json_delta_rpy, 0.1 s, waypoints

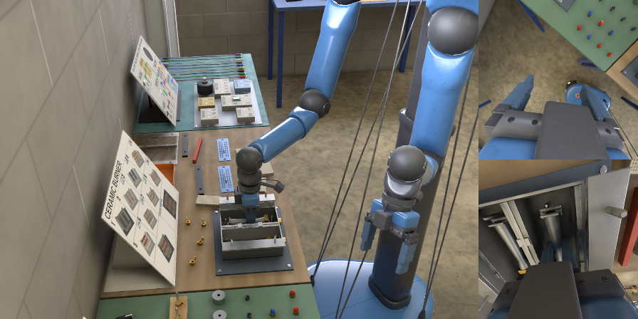R 485 -21 855, 0 2 -100, -32 -95 -2, 17. L 349 416 1050, 23 18 -96, 18 -97 -14, 94. Base. Camera 932 1017 1841, -31 -77 -56, -92 39 -2

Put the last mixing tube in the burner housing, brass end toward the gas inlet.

{"right": {"position": {"x": 0.0, "y": 0.0, "z": 6.0}, "rotation": {"roll": 0.0, "pitch": 0.1, "yaw": 0.0}, "grip": 0.00}, "left": {"position": {"x": -0.7, "y": -0.8, "z": 0.1}}, "base": {"forward": 0.3, "left": 0.4, "turn_left": 0.0}}
